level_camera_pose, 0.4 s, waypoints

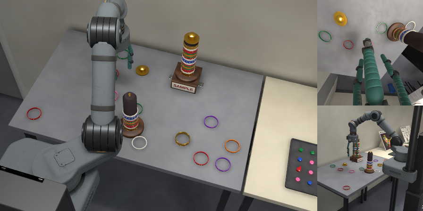R -125 1218 1062, 0 100 -2, 74 -1 -67, 76. Base. Camera 1388, 2 81 59, 100 -3 0
R469805515500600498574499433076 B500500500

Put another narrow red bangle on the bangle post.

R459832545500600500574500433076
